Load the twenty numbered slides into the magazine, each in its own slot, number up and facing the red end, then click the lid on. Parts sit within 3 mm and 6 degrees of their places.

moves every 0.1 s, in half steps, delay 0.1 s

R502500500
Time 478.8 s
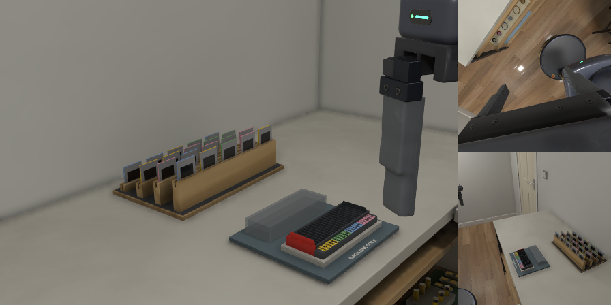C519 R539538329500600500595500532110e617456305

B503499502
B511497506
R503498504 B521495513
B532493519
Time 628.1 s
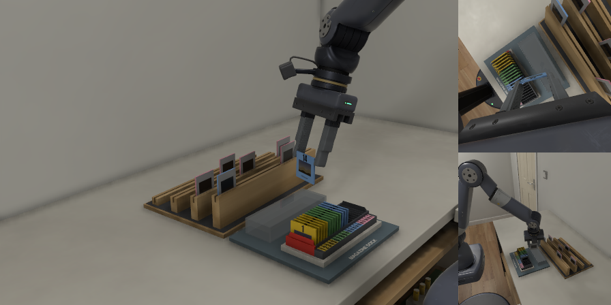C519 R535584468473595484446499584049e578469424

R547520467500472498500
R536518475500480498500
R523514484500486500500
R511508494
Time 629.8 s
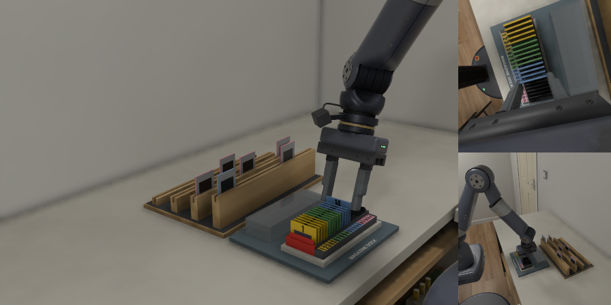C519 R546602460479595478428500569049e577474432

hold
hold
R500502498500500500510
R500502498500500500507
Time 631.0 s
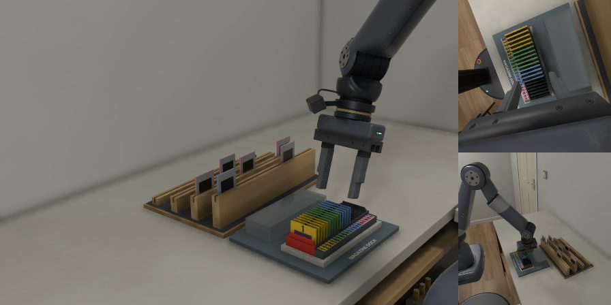C519 R544595461478595479431501572056e578471428

R459468509501536492500
R457474510501536492500
R457478510501538492500
R459482509501538492500
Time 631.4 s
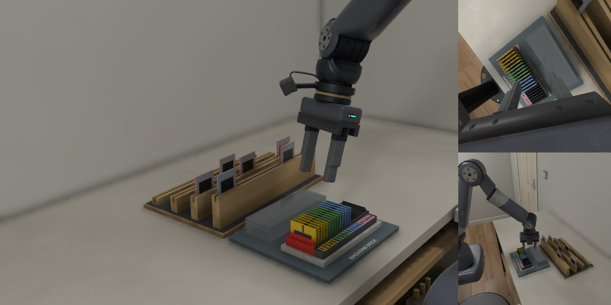C519 R535588462480597485452504588056e576468422

R459484507501538492500
R459486507501536492500
R459486509501536492500
R459486509501538492500
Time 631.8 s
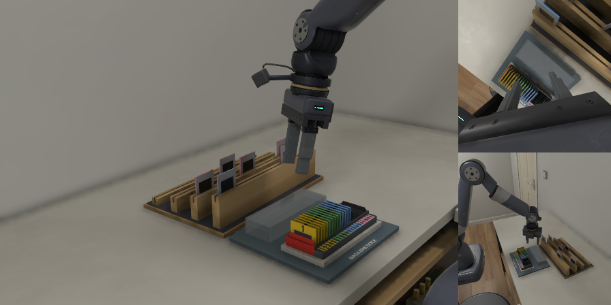C519 R525584465483598491482506598056e572468420

R461488507501538492500
R459490507501538492500
R459490509501538492500
R461492509501536492500
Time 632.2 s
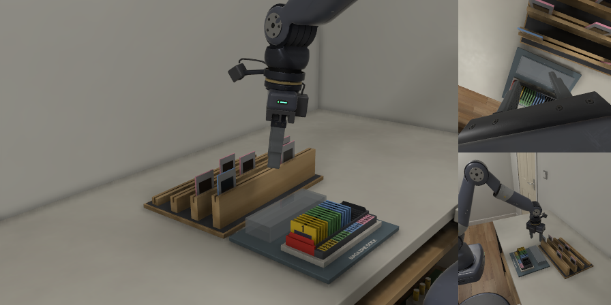C519 R516581467488599496511506599056e567470419

R461492507501536492500
R461494507501538492500
R459494507501538494500
R461496507501538492500
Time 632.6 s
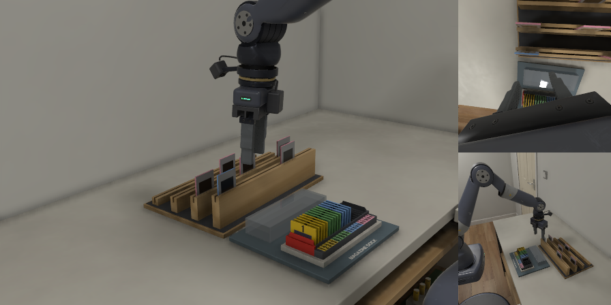C519 R507580468493600498539504592056e561473420

R465498506501534492500
R468500506501530494500
R474502505501524496500
R484506503502516498500
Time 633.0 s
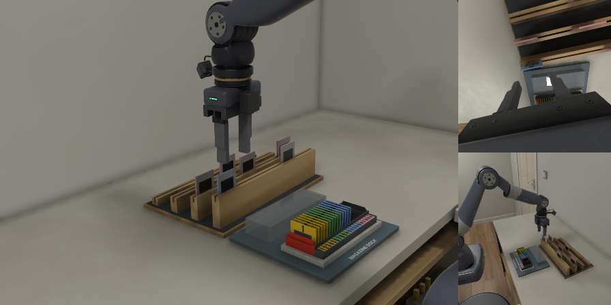C519 R499580470498600500560501580056e555478421

R492508501500510498500
hold
hold
hold
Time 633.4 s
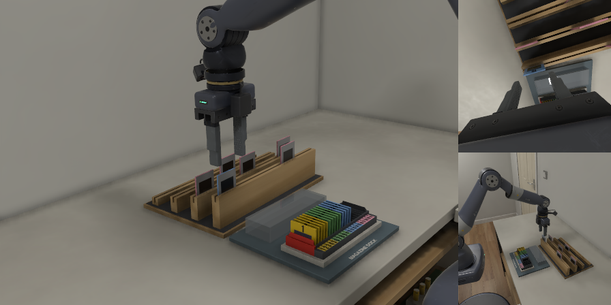C519 R497581470500600500565500576056e552480422

R502498500
R502500500
R502514500
R502530500502498502500
R502538500
R504538499
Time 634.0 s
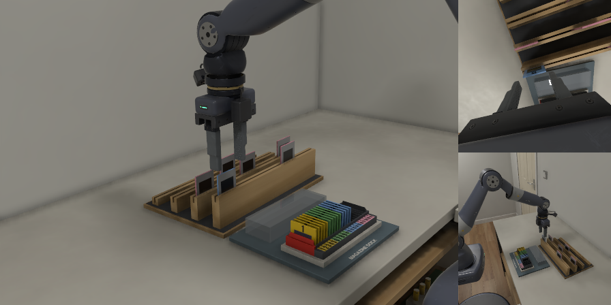C519 R497584470500600500565500576056e552481423

R504526499
R502512500
hold
R502498500
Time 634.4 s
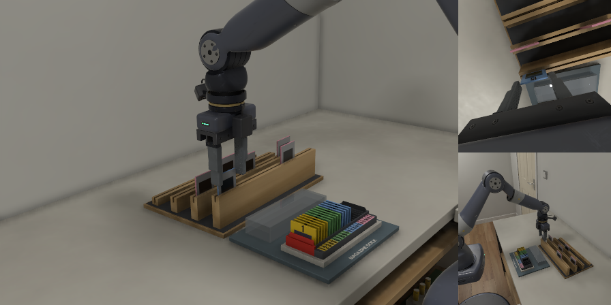C519 R497591470499600501564500577056e550483425

R502498500500500500488
hold
hold
hold
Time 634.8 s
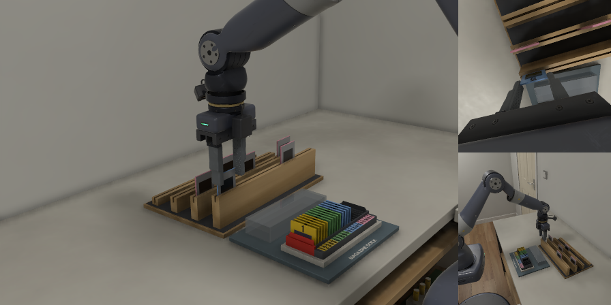C519 R497591470499600501564500577049e550483425

hold
R502496500
R504490499
R504472499
R506458499500498500500
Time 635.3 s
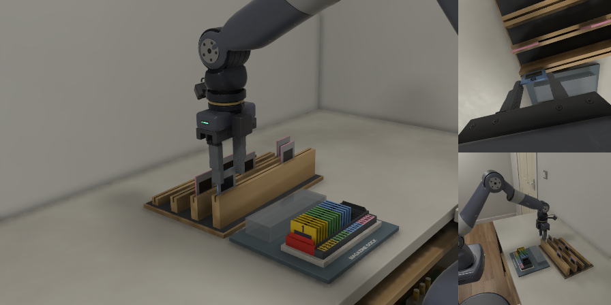C519 R497590470499600501564500577049e550483424

R518456497500488500500
R532462494500476500500
R539472493500468500500
R543482492500464500500
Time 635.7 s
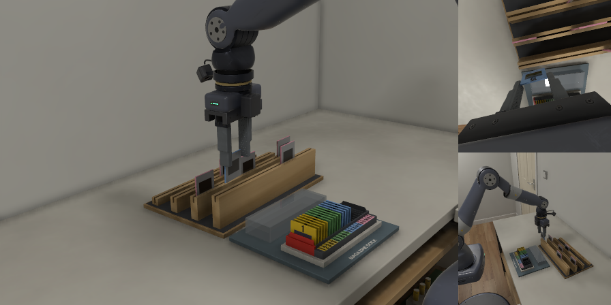C519 R501581470499600501554500584049e554478422

R545490492500464498500
R545494492500464498500
R545498490500462500500
R545498492500462500500
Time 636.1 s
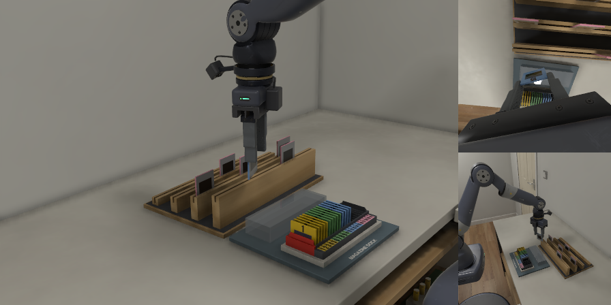C519 R510579468500600501529499596049e560473419

R545500492500464500500
R545502492500464498500
R543504492500464498500
R545504492498464500500
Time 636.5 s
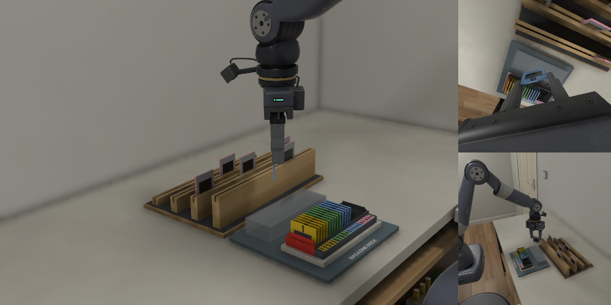C519 R519580467500600501505499600049e566470417

R545506492498462500500
R543506492500464500500
R543508490500464500500
R545508492500462500500
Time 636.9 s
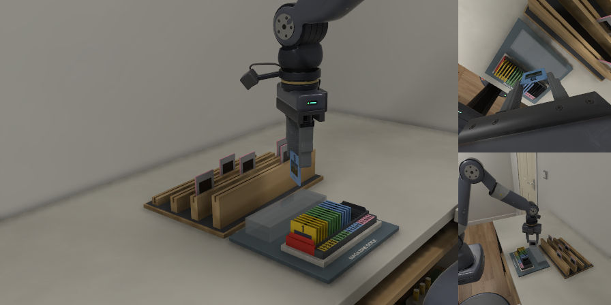C519 R529581465500600500474500597049e570468416

R545510492500462500500
R545510492500464500500
R545512492500464500500
R543514492500464500500
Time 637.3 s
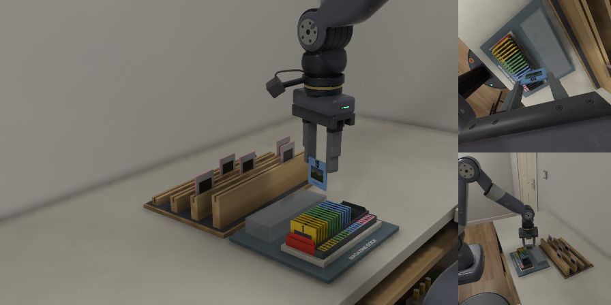C519 R539584463499600500448500586049e574466415

R537514493500468498500
R532514494502474500500
R524514496500480500500
R516514497500488500500
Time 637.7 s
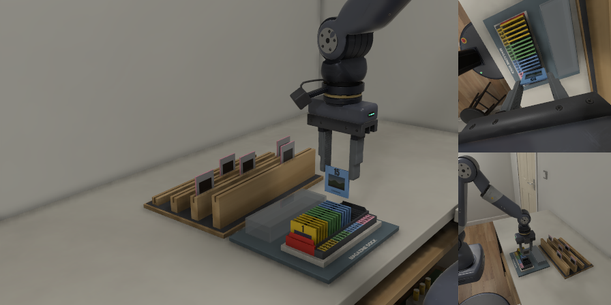C519 R546587462500600500430499572049e577465415

R508508499500494500500
R504502499
hold
hold
R500514500
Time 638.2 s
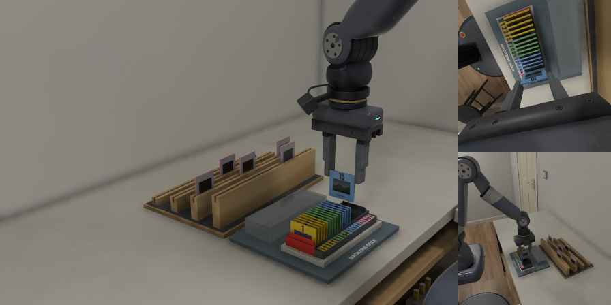C519 R548589462500600500427500569049e577465416

R500530500
R500538498
R500536498
R502534500
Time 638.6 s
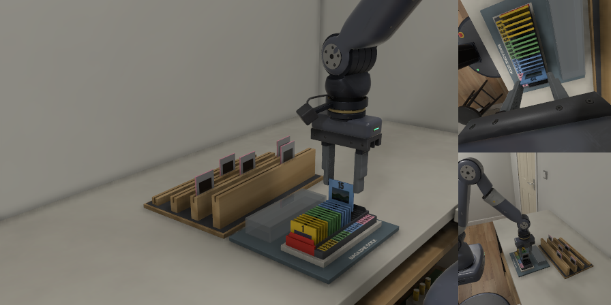C519 R547593462500600500427500569049e575467419

R502532500
R502530500
R500526500
R500514500
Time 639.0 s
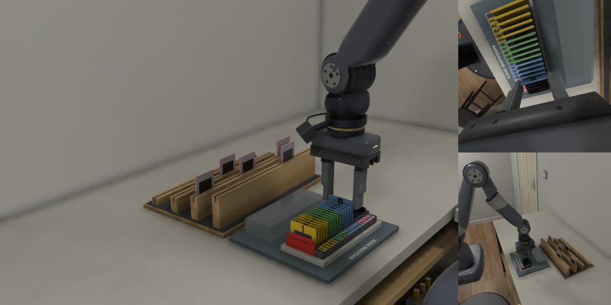C519 R547602462500600500427500569049e572471424

hold
hold
R502502500500500500510
R502502500500500502507
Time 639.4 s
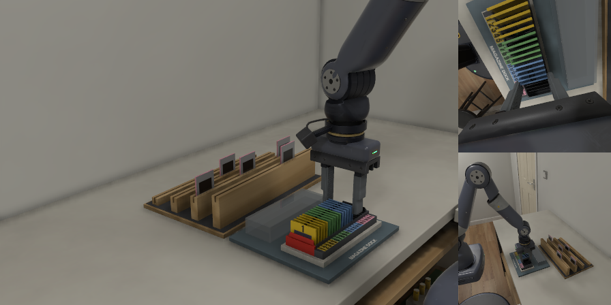C519 R547603462500600500427500569049e571472425

hold
hold
R500488500
R500472500
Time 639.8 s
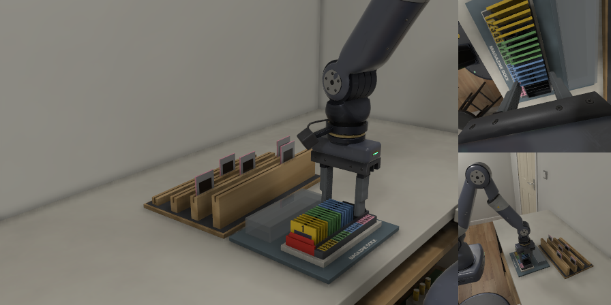C519 R547603462499600500428499569056e571472425

R497456505500504500500
R488446514500514500500
R478450522500524498500
R471460532500532498500
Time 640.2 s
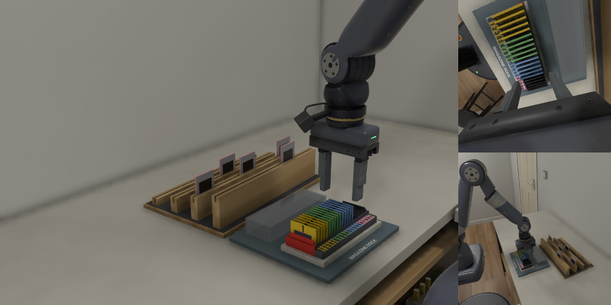C519 R547597462499600500429499571056e574468421

R468472536500536500500
R466480537500538500500
R468484536500538500500
R466484537500538500500
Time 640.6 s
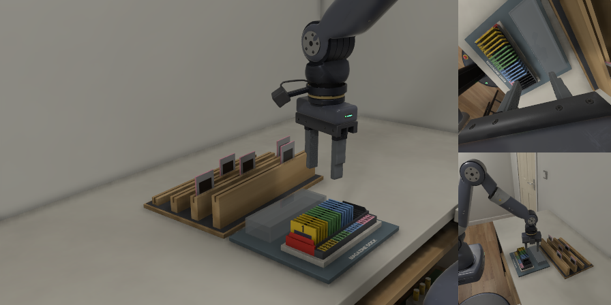C519 R539588470500600500452500588056e573469421

R468486536500538502500
R466488537500538502500
R468490536500538500500
R468490536502536500500
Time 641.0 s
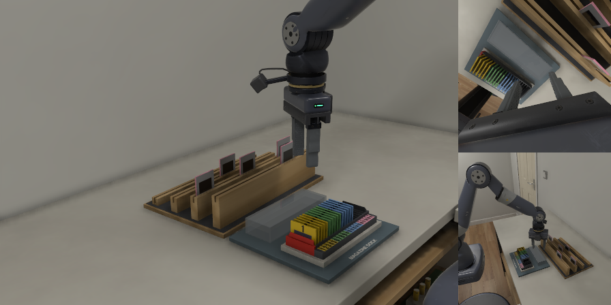C519 R532585479499600500479500598056e569472425

R468492536502536500500
R468492536500538500500
R468494536500538500500
R468496536500538502500
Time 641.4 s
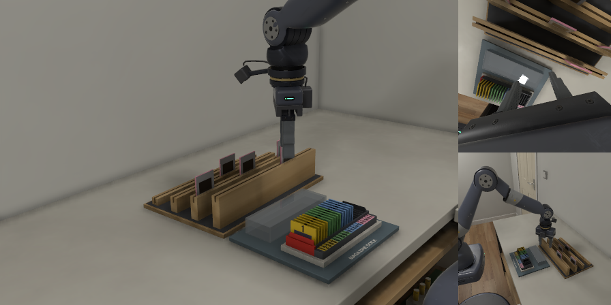C519 R524584487500600500507500600056e565477430

R466496537500538502500
R466496537500538500500
R468498536500536500500
R468500536500536500500
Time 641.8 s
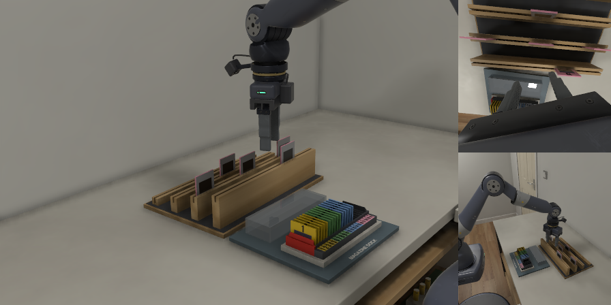C519 R517583495500600500535500594056e561483435

R469502534502536500500
R475504529502530500500
R482506522500524502500
R487508517500516502500
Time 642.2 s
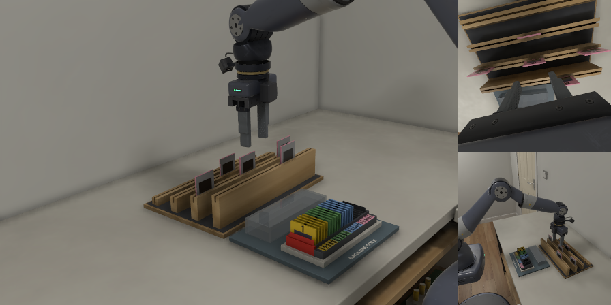C519 R510584502500600500558500582056e556491440

R494506509500510500500
R498504502
hold
hold
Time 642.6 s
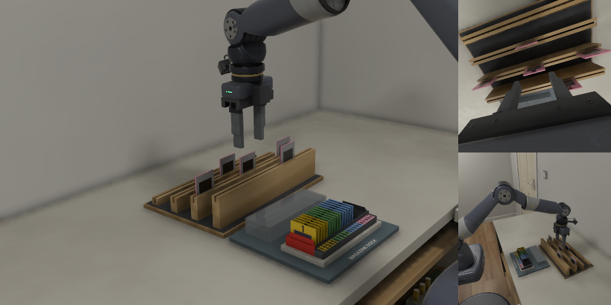C519 R508585505500600500565500576056e555494442

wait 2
R502514500502500502500
R502530500
R502540500
R502540500
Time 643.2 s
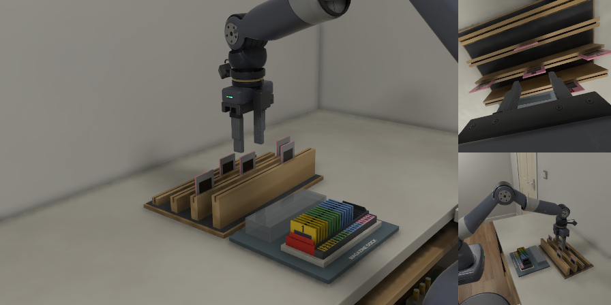C519 R508589505500600501565500576056e554495442

R504526497
R502510500
R502502500
hold
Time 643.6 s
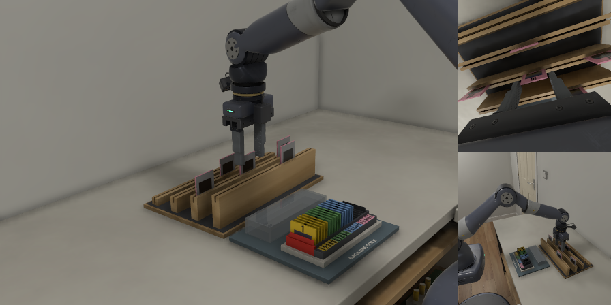C519 R508595505500600501565500576056e553498444

R502498498500500500488
hold
hold
R502500500
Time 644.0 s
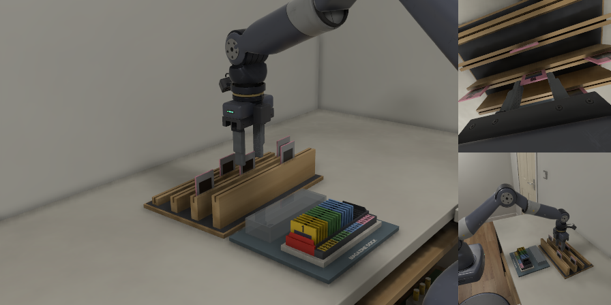C519 R508595505500600501565500576049e553498444

R502498500
R502496500
R502490500
R502474498500498500500
R505458495500496500500
R514454487500486500500
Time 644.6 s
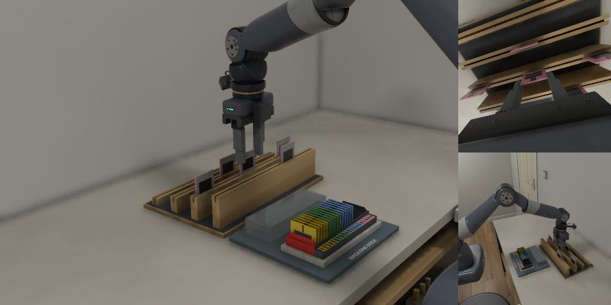C519 R508594505500600501565500576049e554497443

R526460477500476500500
R533468468500470500500
R536478463500466500500
R536486463500462500500
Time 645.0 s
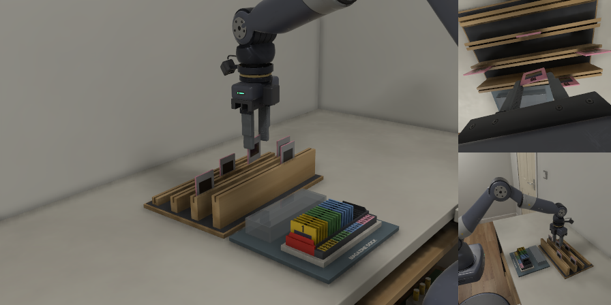C519 R511585501499600501554499584049e558488438

R536490465498462500500
R536494463498464498500
R536496463500464500500
R536496463500464500500
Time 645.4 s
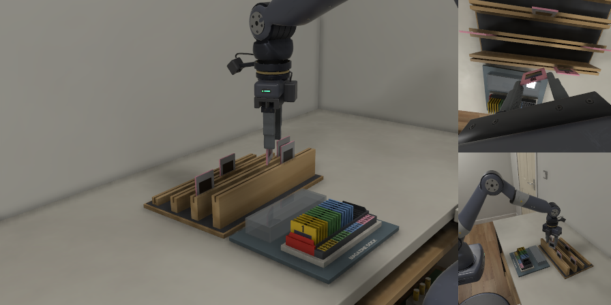C519 R520582493499600500526500597049e563481433

R536498465500464500500
R536500465500464500500
R538500465500464498500
R538502463500464498500
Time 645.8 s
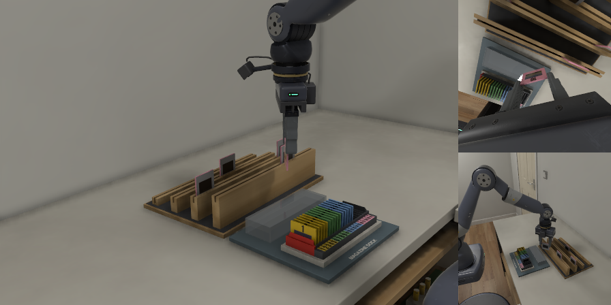C519 R527582485499600501498499600049e568475428

R536504463500464500500
R534504465500464500500
R536504465498462500500
R536506463498462500500
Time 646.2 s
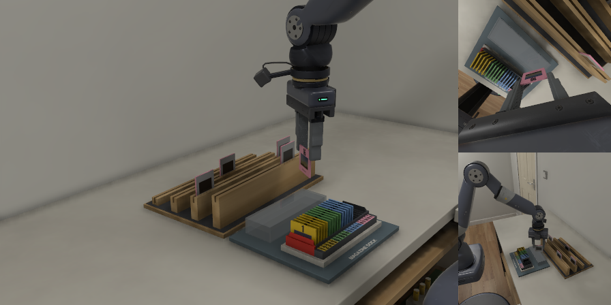C519 R535583477500600501471499596049e572470423

R536508463500464500500
R536508465500464500500
R536510465500464498500
R531512468500468498500
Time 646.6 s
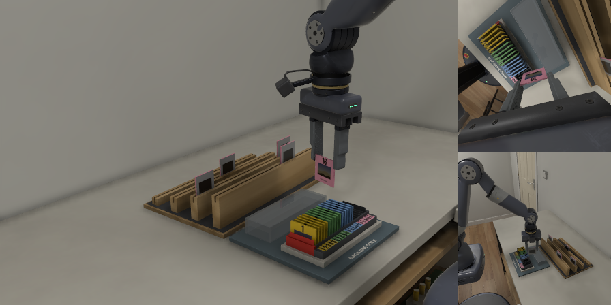C519 R543585469499600500445500584049e576467419

R526512473500474500500
R519512482500482500500
R514512487500488500500
R507508493500494500500
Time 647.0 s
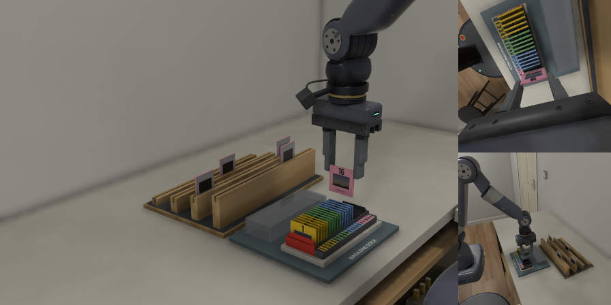C519 R548588464500600500430500571049e578465417

R504502497
hold
hold
R500512500
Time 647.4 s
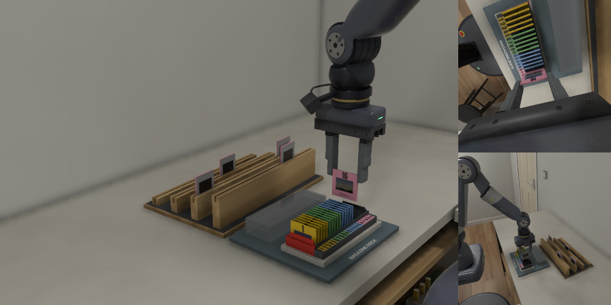C519 R549589463500600500428500569049e578465417

R498528500500498502500
R498536500
R500536500
R502536500
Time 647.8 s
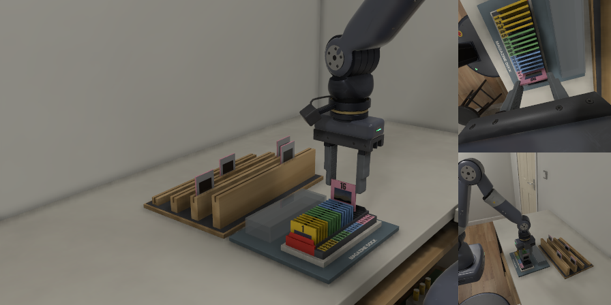C519 R549595463499600500427499568049e576467420

R502532500
R502528500
R500526500
R500514500
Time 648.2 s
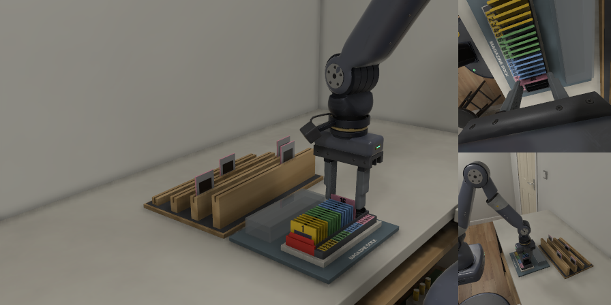C519 R549602463499600500427499568049e573471425

hold
hold
R502500500500500500510
R502500500500500500507
hold
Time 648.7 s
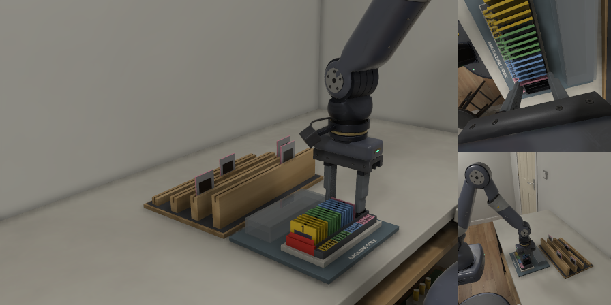C519 R549603463499600500427499568050e572472426

hold
R500490500
R500472500
R499454506500506500500
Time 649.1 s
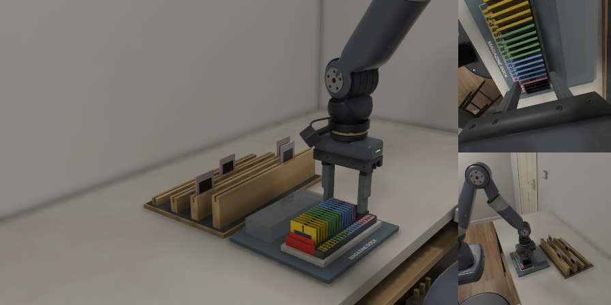C519 R549602463499600500427499568056e572471426

R495440519500514500500
R492440534500522500500
R488452549500532500500
R486466555500536500500
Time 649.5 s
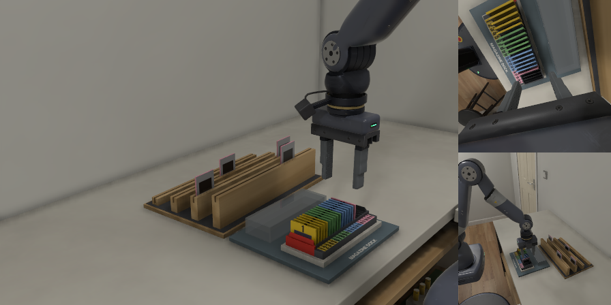C519 R547591467499600500434499575056e576468420

R484476558500538500500
R484482558500538500500
R484484558500538500500
R484486558500538500500
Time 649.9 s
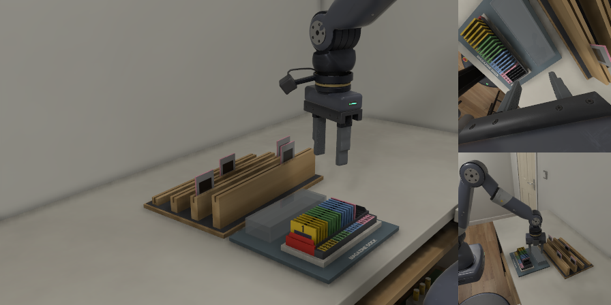C519 R544586478500600500455499589056e575470425

R484488558500538500500
R484492556500536500500
R484494556500536500500
R484494558502538500500
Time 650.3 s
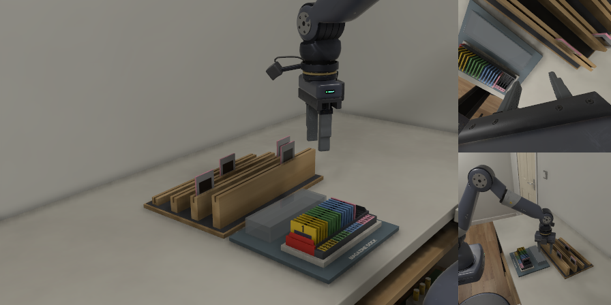C519 R540583492500600500485500599056e573475431

R484496558502538500500
R484496558500538500500
R484498558500538502500
R484500558502538502500
